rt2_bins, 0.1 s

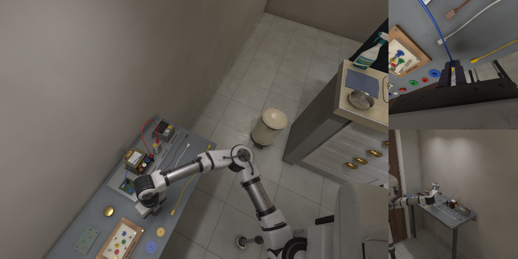R 724 8 71, -15 13 -98, -39 -92 -6, 10. Base. Camera 575 115 960, 15 -53 -84, -92 -38 7

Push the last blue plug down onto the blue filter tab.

0 135 125 132 122 107 133 255 128 128 128
